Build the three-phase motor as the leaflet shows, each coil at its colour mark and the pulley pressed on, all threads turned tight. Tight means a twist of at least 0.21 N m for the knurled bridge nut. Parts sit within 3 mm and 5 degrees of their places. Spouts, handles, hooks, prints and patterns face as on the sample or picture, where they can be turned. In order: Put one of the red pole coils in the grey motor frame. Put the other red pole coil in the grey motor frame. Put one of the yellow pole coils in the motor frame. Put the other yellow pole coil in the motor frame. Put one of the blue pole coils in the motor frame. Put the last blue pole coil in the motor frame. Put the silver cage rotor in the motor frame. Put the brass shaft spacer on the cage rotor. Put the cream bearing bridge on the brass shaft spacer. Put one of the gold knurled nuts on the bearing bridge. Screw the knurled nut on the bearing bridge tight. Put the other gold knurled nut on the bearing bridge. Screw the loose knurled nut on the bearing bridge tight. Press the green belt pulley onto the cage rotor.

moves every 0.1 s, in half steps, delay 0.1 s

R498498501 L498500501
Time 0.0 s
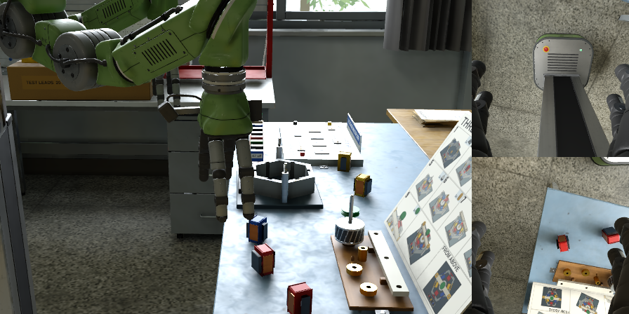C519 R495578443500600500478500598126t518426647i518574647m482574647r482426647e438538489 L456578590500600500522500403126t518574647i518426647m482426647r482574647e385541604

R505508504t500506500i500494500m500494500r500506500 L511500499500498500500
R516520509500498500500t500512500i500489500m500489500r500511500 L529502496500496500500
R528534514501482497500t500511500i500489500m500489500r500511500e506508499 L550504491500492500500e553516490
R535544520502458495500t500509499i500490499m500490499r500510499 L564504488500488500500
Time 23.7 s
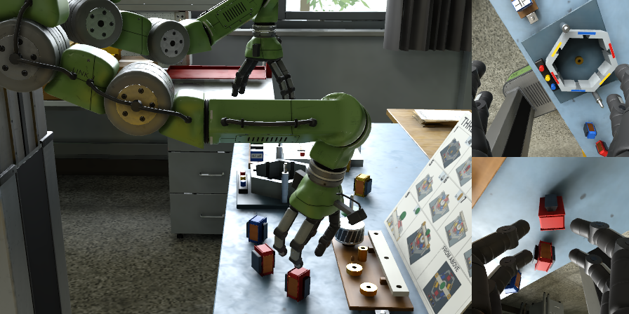C519 R528618473482597518431500428041t518472647i518528647m482529646r482471646e463547458 L516582615500600500587500450126t518574647i518426647m482426647r482574647e457542571

hold
hold
hold
R489514506498498501500
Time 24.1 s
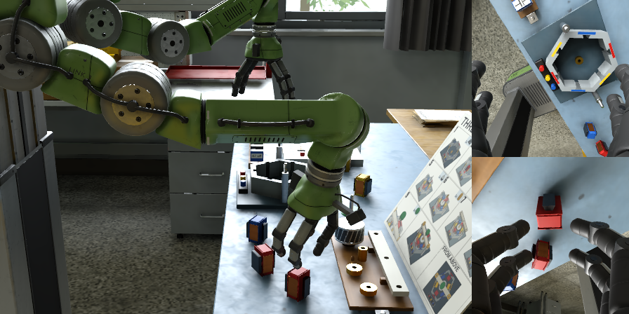C519 R528618472482597518431501427041t518472647i518528647m482529646r482471646e463547458 L516582615500600500587500450126t518574647i518426647m482426647r482574647e457542571

R482530514498496501500
R482538514
R487536509
R492530506
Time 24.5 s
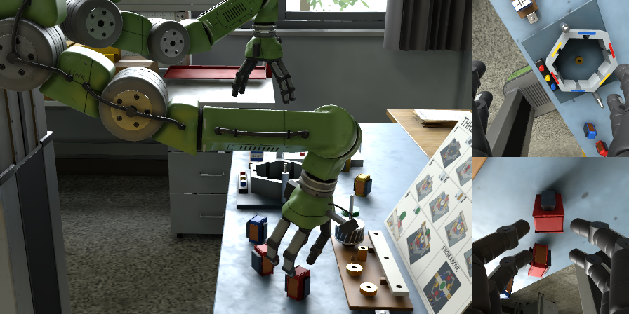C519 R524626475481597517433499426041t518472647i518528647m482529646r482471646e461550459 L516582615500600500587500450126t518574647i518426647m482426647r482574647e457542571

R496520502
R497510499
R497502499
hold
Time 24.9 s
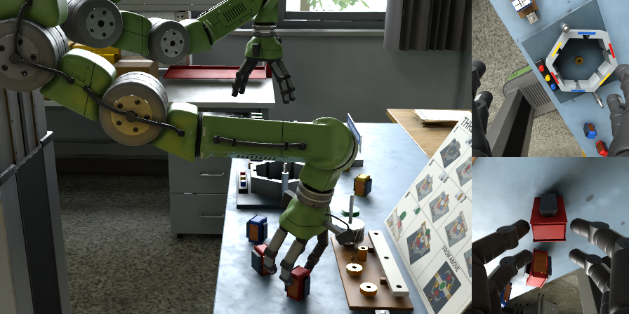C519 R524629476481597517433500426041t518472647i518528647m482529646r482471646e461552459 L516582615500600500587500450126t518574647i518426647m482426647r482574647e457542571

hold
Rt500506500i500494500m500495500r500505500
Rt500511500i500489500m500489500r500511500
Rt500504499i500494499m500495499r500505499
Rt500510496i500484494m500484495r500516495
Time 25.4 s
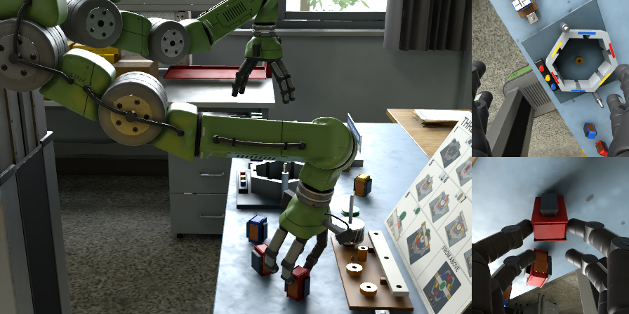C519 R524629476481597517433500426031t518477647i518524647m482521646r482479646e461551459 L516582615500600500587500450126t518574647i518426647m482426647r482574647e457542571

Rt500520491i500470486m500473487r500527487
Rt500527488i500463481m500468483r500532483
Rt500526488m500479488r500521488
Rt500529487i500460480m500480490r500520490
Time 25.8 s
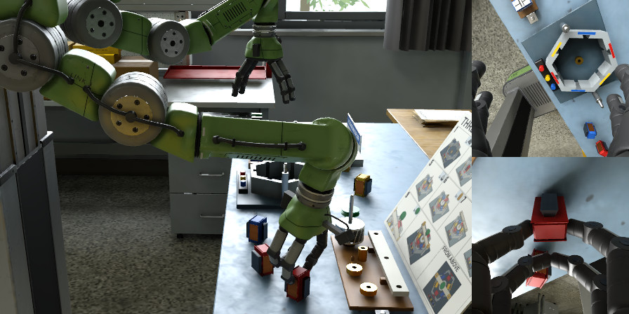C519 R524629476481597517433500426028t518478646i518522646m482505639r482495639e461552459 L516582615500600500587500450126t518574647i518426647m482426647r482574647e457542571

hold
hold
hold
R498480501500498500500
R498458505500494500500
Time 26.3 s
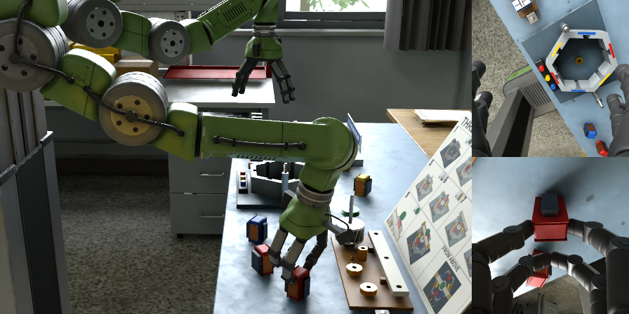C519 R524629476481597517433500426027t518479646i518522646m482505641r482495641e461551459 L516582615500600500587500450126t518574647i518426647m482426647r482574647e457542571

R501436520500482500500
R503420535500468500500i500459478m500480488r500520488
R503412548500456500500
R504416554498450501500
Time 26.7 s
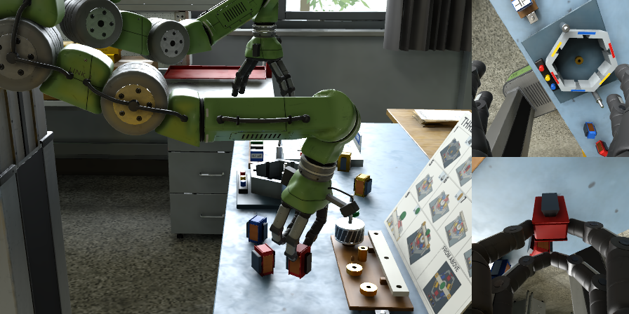C519 R525614481478597513447500415027t518479646i518522646m482505641r482495641e463544462 L516582615500600500587500450126t518574647i518426647m482426647r482574647e457542571

R505424552498454501500
R503432544501464502500
R502446533501476502500
R500460525500488500500
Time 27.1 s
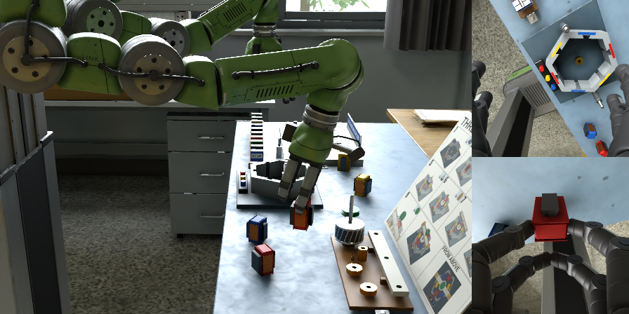C519 R526599492475597505475499403027t518479646i518522646m482505641r482495641e468535467 L516582616500600500587500450126t518574647i518426647m482426647r482574647e457542571

R500472516
R500480509
hold
R498496501
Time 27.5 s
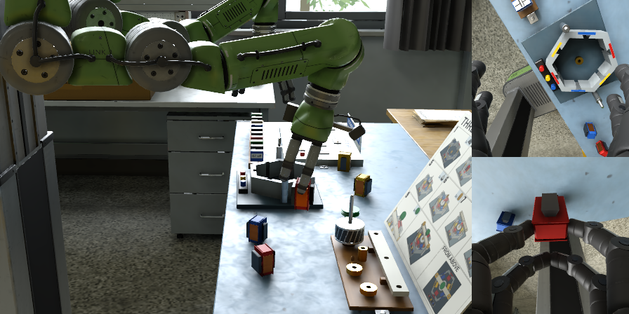C519 R526594495475597504478499402027t518479646i518522646m482505641r482495641e469533468 L516582615500600500587500450126t518574647i518426647m482426647r482574647e457542571

hold
hold
hold
R496496497 B501504502
B503513505
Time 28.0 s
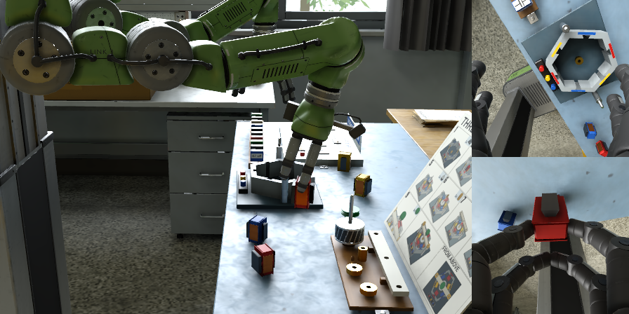C519 R526594495474597504478499402027t518479646i518522646m482505641r482495641e469533469 L516582616500600500587500450126t518574647i518426647m482426647r482574647e457542572

R498498501500498500500 B505523508
B506531511
B508538515
B509545518
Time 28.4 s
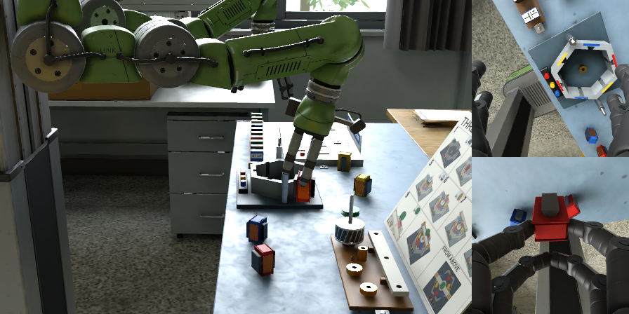C519 R529594508474596504482499402027t518479646i518522646m482505641r482495641e473533483 L515581628500600501588500453126t518574647i518426647m482426647r482574647e458542586

R497496504499500498500 B510550519
B511554520
B511556521
B511557522
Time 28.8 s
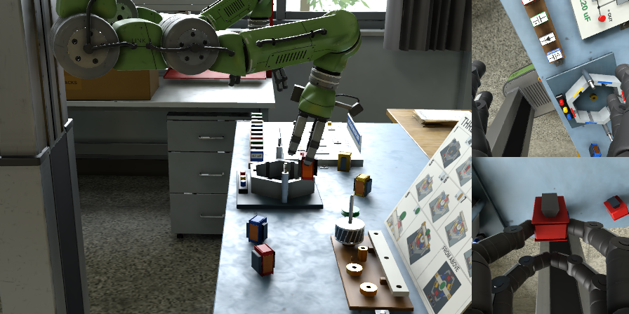C519 R533594538474597502488499401027t518479646i518522646m482505641r482495641e479533510 L513582657500600500591500458126t518574647i518426647m482426647r482574647e458542611

B511556522
Rt500527488 B511554521
B510551520
B509545518
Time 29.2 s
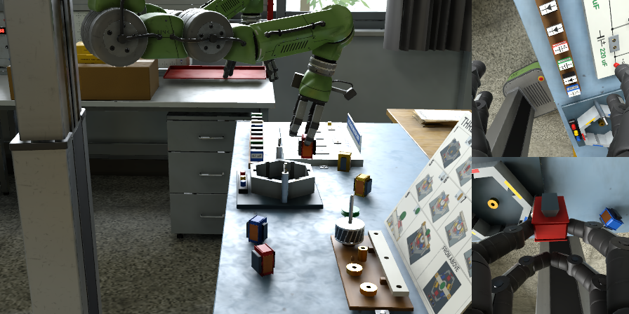C519 R536594571474597500494499400027t518479646i518522646m482505641r482495641e484533538 L508582688500600500593500464126t518574647i518426647m482426647r482574647e456542638

B508539515
B507532512
B505524509
B503514506
